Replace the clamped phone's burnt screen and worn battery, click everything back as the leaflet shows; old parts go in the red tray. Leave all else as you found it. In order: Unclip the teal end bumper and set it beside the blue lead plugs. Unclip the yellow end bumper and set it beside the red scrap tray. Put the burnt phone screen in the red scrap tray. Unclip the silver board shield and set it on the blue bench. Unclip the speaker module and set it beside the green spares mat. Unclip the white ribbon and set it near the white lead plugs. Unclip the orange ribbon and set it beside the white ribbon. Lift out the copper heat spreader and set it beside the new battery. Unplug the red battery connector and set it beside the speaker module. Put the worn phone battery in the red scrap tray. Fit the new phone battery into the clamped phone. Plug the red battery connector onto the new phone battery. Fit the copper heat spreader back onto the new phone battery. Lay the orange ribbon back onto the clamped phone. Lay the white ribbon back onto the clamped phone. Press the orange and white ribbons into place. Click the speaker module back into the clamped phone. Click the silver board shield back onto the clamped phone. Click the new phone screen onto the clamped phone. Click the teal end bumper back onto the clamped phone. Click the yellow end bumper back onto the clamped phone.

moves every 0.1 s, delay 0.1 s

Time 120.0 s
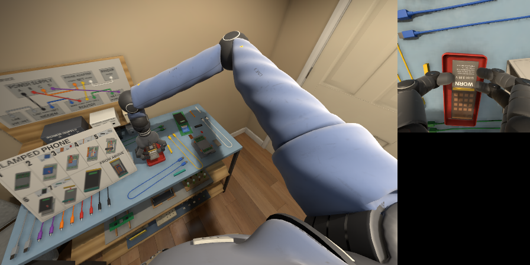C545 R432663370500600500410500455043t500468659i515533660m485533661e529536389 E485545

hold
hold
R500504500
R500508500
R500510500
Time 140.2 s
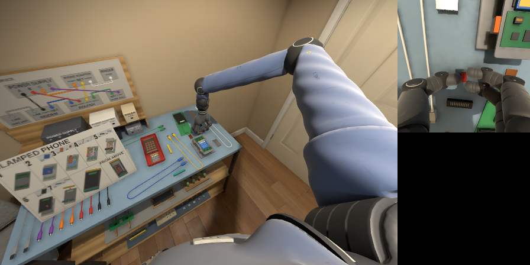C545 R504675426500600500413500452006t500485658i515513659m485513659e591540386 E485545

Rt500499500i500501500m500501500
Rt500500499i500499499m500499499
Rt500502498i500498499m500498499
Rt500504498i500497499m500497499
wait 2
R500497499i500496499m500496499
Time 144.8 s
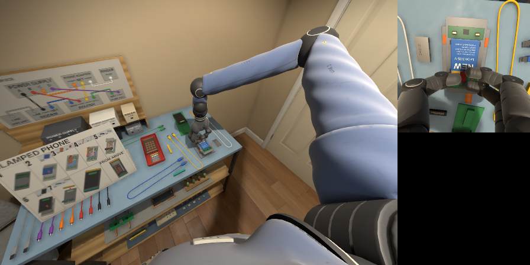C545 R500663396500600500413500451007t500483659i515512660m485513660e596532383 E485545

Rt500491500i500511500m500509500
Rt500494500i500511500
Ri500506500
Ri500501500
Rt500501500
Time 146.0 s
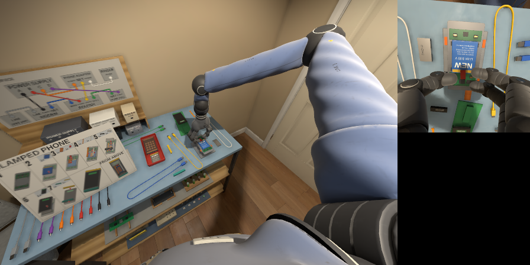C545 R501659395498600499413497451024t500476658i515523659m485523660e599531382 E485545

R505496495497500505500
hold
R500499498
hold
hold
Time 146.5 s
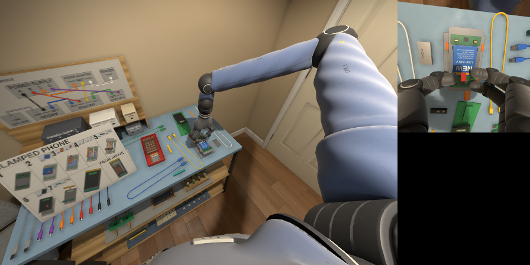C545 R502658394492600496413491451024t500476658i515523659m485523660e606531379 E485545

R492500498
R485501498
R483504498
R487507499
R493508499500501500500
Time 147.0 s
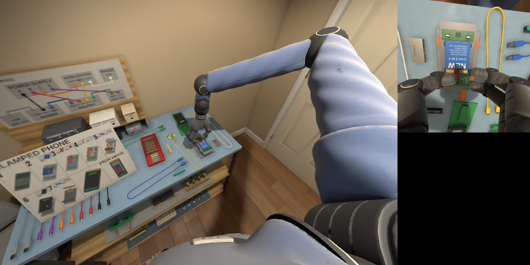C545 R497660394493600496413492451024t500476658i515523659m485523660e602532381 E485545

R497507499
R499507499
R499508498
R499510498t500499502
R498511498
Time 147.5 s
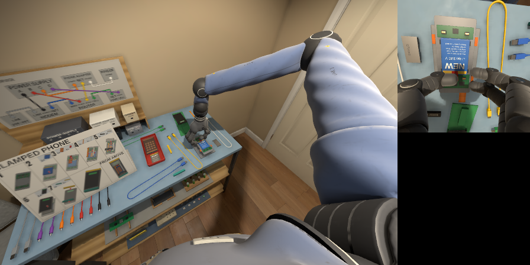C545 R496663394493600496413492452023t500477655i515523659m485523660e599535382 E485545

Rt500498505
R498508497t500497506
R498501497t500496507
R499494497t500496508e506496497
R503489498t500496507
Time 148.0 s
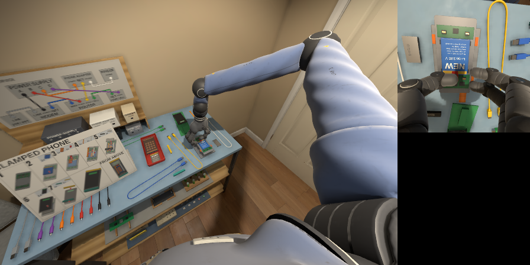C545 R496663394493600496413493452023t500477656i515523659m485523660e599535383 E485545

R508486498t500496506
R514488499t500498502
R516492499t500502497
R511497499
Rt500502497
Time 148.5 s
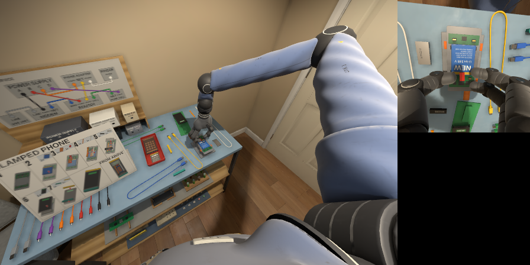C545 R502658394492600496413491452026t500475661i515523659m485523660e605531379 E485545

R499499499
hold
R498499498
R492500498
R484501498
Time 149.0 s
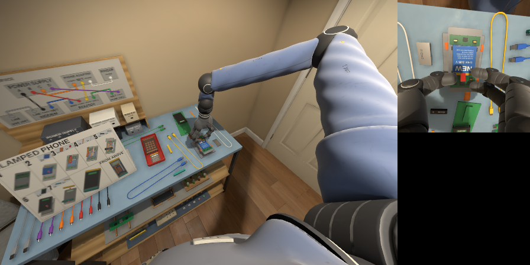C545 R502658394492600496413491452024t500476659i515523659m485523660e606531379 E485545

R483504499
R487508499
R494509499
R498508499e497506502
R500508498e499504501
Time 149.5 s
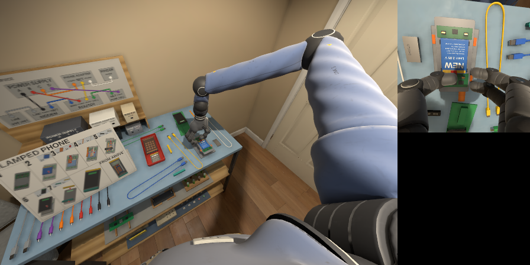C545 R496662394493600496413492452024t500477658i515523659m485523660e600534382 E485545

R499510498
R499512498
R498514498t500498504
R498513497499499501500t500497505
R498510497t500496507
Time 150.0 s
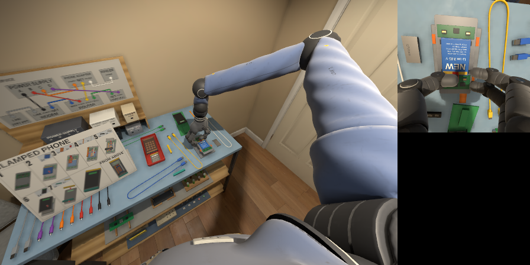C545 R497664395494600497413493452022t500479653i515523659m485523660e598534383 E485545

R497503497t500495508
R498495497t500495509
R502488498t500494509
R508485498t500495508
R514487498t500497504
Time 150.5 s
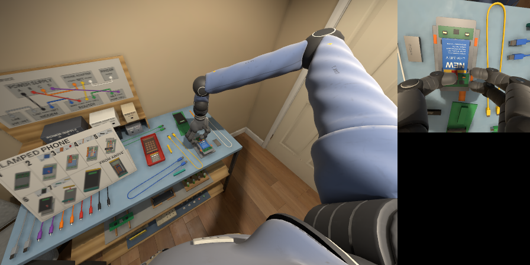C545 R497660394493600496413492451026t500474661i515523659m485523660e600533382 E485545

R517492498t500502497
R511496499t500504495e512498495
hold
hold
hold
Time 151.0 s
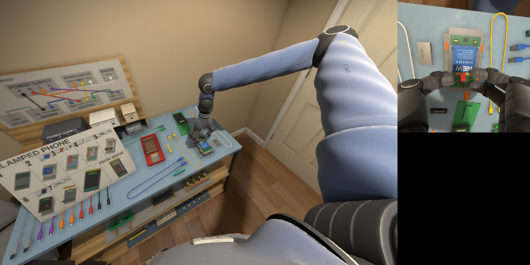C545 R502658394492600496413491451024t500476659i515523659m485523660e606531379 E485545

hold
hold
R501499498
hold
R500499499
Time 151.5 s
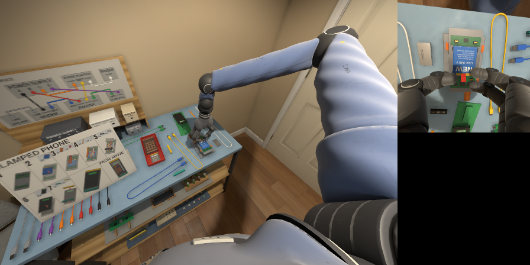C545 R503658394492600495413491451024t500476659i515523659m485523660e606531379 E485545

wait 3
R499495500501499499500t500504499i500496500m500496500
R498492501501498498500
R496493502502494496500t500500499i500499500m500499500
R494497503503492495500t500505497i500496498m500496498
R494501503503493495500t500500499i500499500m500499500
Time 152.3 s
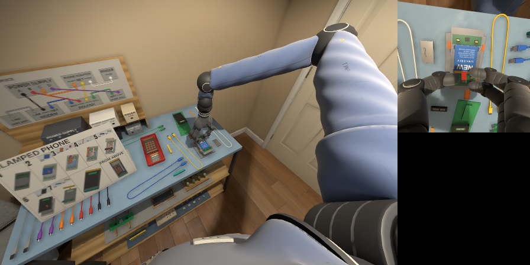C545 R502656395495600497415494448018t500479658i515520659m485520660e603529380 E485545

R497503503503495497500t500504498i500496498m500495498
R499503501t500499502i500500501m500500501
Rt500502500i500499500m500498499
Rt500499502i500501502m500502501
Rt500499501
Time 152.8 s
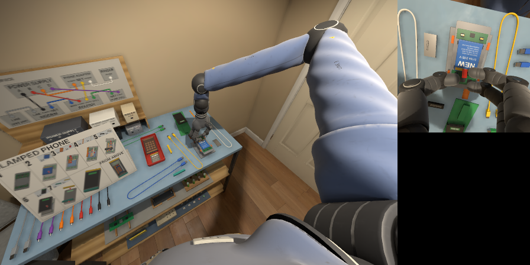C545 R501658396500600500419500441014t500481657i515518659m485517659e598528381 E485545

hold
Rm500501501
R498498499
hold
hold
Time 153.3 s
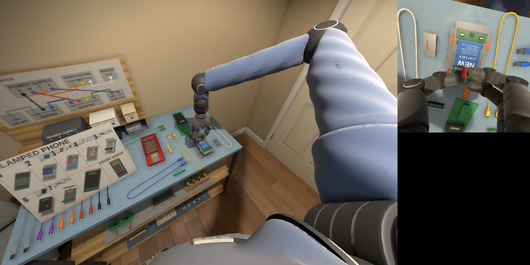C545 R501658396500600500419500441016t500480658i515518660m485519660e598528382 E485545

hold
R499503499500500499500
R500507499
R500508499
R499507499500501500500
R499506499
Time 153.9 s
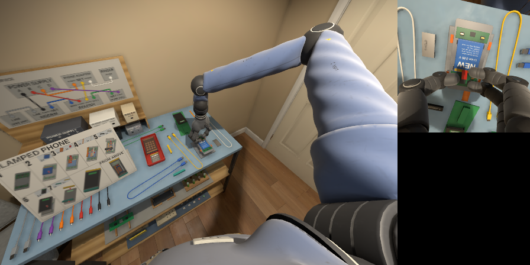C545 R501661396500600500419500441016t500480658i515518660m485519660e597530382 E485545

R499506499
hold
hold
hold
R500499498t500505500i500495500m500495500
Re500498500
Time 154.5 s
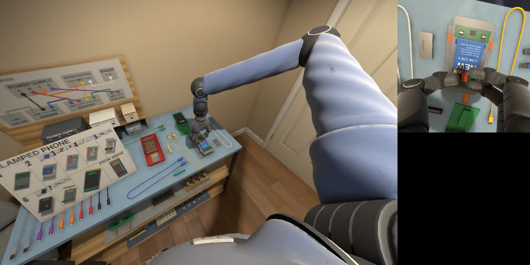C545 R501663396500600500419500442016t500480658i515518660m485519660e597532383 E485545

Ri500495500m500495500
Rt500503500i500495500m500495500
R500499499t500503501i500495500m500495500
Rt500503500i500501500m500500499
Rt500500499i500499499m500499499
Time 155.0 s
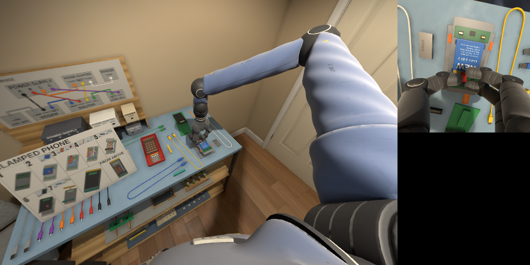C545 R501663396500600500419500442004t500486659i515512661m485513661e596531383 E485545

Rt500501498i500497498m500497498
hold
hold
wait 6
R500497499
R500493499
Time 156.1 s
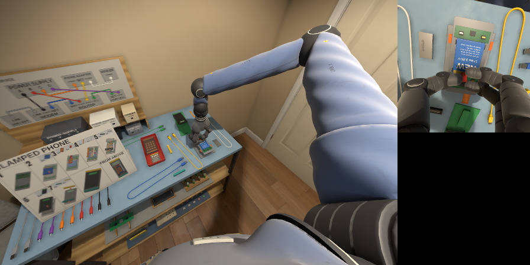C545 R501663396500600500419500442004t500486658i515512660m485513660e596531383 E485545

R499488499
R499484499
R499486499
R499492499
hold
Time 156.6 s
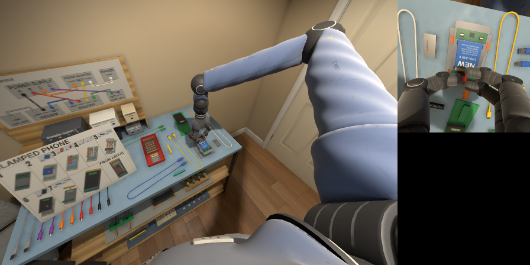C545 R501658396500600500419500442003t500486658i515511660m485512660e597528382 E485545

hold
R499501499500502500500
R499503499500504500500
R498505498500506500500
R498506498500507499500i500499499
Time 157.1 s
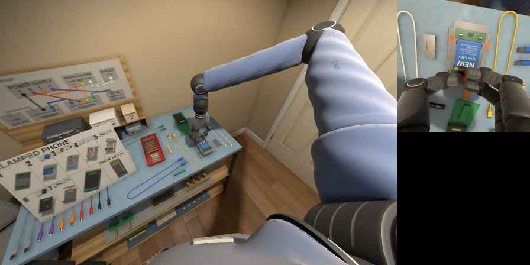C545 R501659396500600500417500444003t500486658i515511660m485512660e597529382 E485545

R499506498500506499500m500498499
R499505499
R499505499500501500500t500501499
R499504499m500499499
R499502498
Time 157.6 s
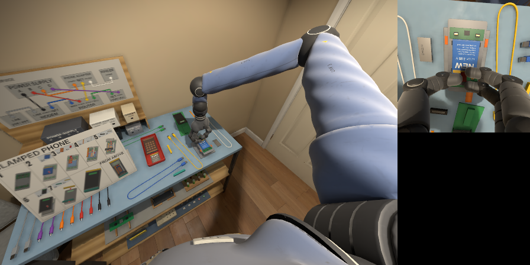C545 R501662396501600499413501451003t500486658i515511660m485512660e596532383 E485545

hold
hold
Rm500499500
hold
Rt500501500i500499500
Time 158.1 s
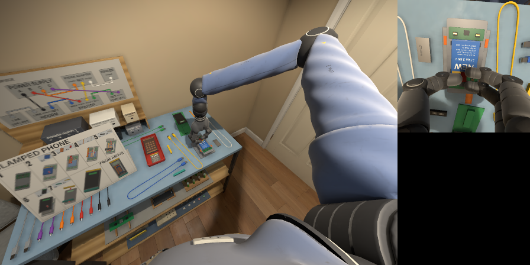C545 R501663396501600499413501451003t500486658i515511660m485512660e596532383 E485545

Rt500499500i500501500m500501500
Rt500498500i500503500m500503500
Rt500496500i500504500m500504500
Rt500495500i500505500m500505500
Rt500493500i500509500m500508500
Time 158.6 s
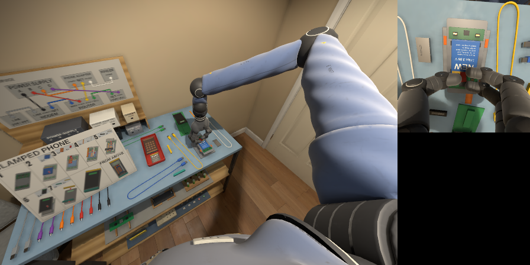C545 R501663396501600499413501451008t500484658i515514660m485514660e596532383 E485545

Rt500494500
hold
hold
hold
hold
hold
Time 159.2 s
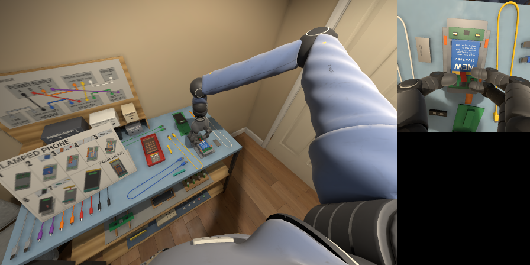C545 R501663396501600499413501451024t500476658i515522660m485522660e596532383 E485545

hold
R500498499
R500493499
R500488499
R500487497499501503500e511496495
R502489494498501505500
R504493494498500506500
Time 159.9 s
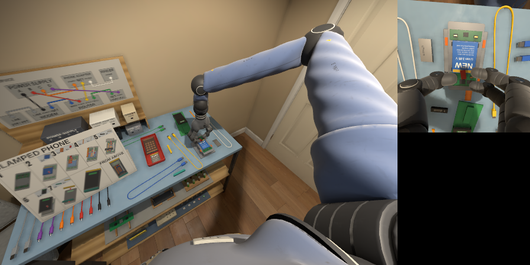C545 R501659395499600498413498451024t500476658i515522660m485522660e598530382 E485545

R503496494498500505500
R501499496498500503500
hold
hold
hold
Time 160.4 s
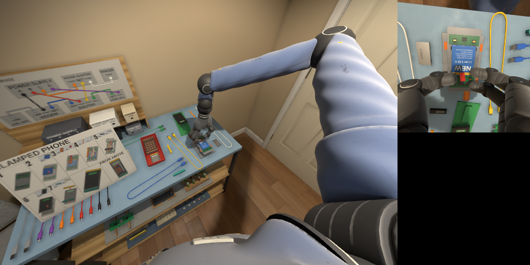C545 R502658394493600496413491451024t500476658i515522660m485522660e605531379 E485545

hold
hold
R500499499
R500499498
R500499498
hold
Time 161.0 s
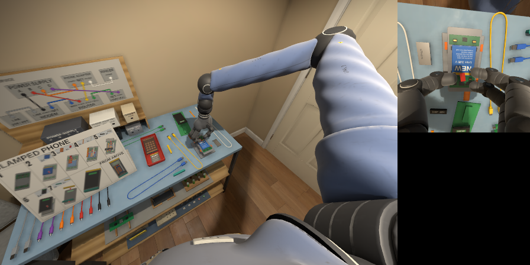C545 R502658394493600496413491451024t500476658i515522660m485522660e605531379 E485545

hold
R498500501501500498500t500502500i500499500m500499500
R497502503502500497500t500507497i500495498m500495498
R496503503503500496500t500502500i500499500m500499500
R496504503503500496500t500506498i500495498m500495498
R497504502503500496500t500500502i500499501m500499501
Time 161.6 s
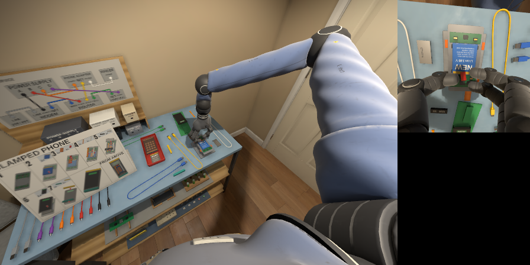C545 R501660395496600498413496451017t500480657i515520659m485519659e602531381 E485545

R498504501t500502500i500498500m500497500
R499503500t500498501i500502501m500501501
R499503499t500499501i500500501
R499502499m500501501
hold
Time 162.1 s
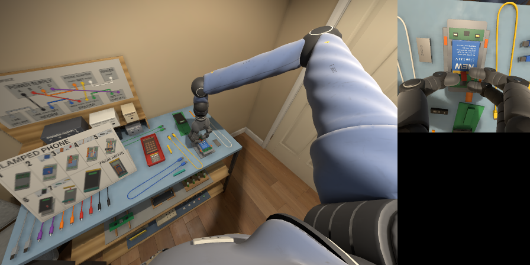C545 R501662396500600500413500451015t500481658i515519659m485518659e597532382 E485545

hold
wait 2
Rt500504500i500496500m500496500
Rt500505500i500495500m500495500
Rt500501499i500499499m500499499
Rt500501499i500499499m500499499
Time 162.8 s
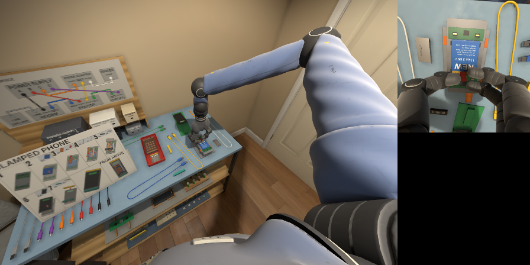C545 R501663396500600500413500451010t500483659i515516660m485516660e597532383 E485545

Rt500499500i500499500m500499500
Rt500501500i500498500m500498500
hold
hold
hold
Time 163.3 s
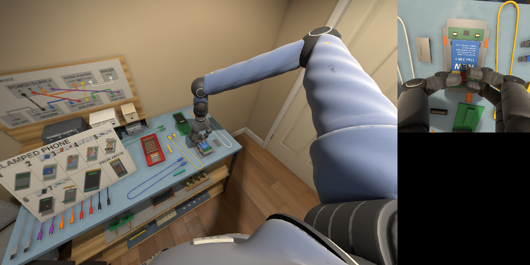C545 R501663396500600500413500451007t500484658i515514659m485514660e597532383 E485545

Rt500501500m500499500
hold
Ri500499500
Ri500500501
Rt500500501m500500501
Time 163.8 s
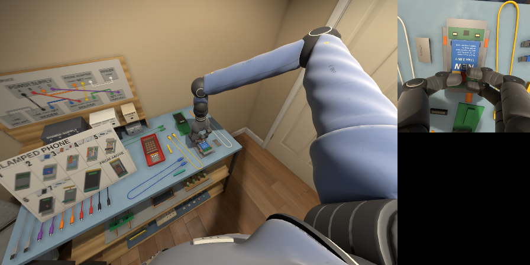C545 R501663396500600500413500451005t500485658i515513659m485513659e597532383 E485545

hold
hold
hold
Rt500492500i500508500m500509500
Rt500491500i500509500
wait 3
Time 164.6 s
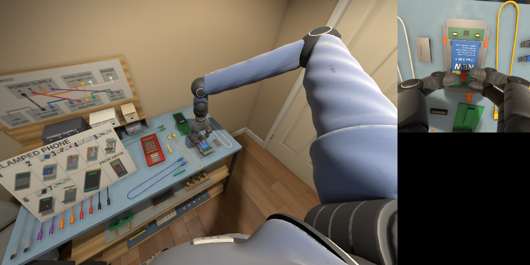C545 R501663396500600500413500451022t500477659i515521660m485521660e597532383 E485545

hold
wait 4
R499496499
R499492498
R499490498499500501500
R500491497498500503500
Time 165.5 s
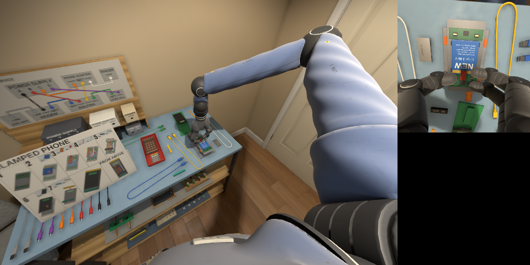C545 R501661396500600500413500451024t500476659i515523660m485522660e598531382 E485545

R500494497497500505500e517502494
R500496497497500505500
R499497497498500504500
hold
hold
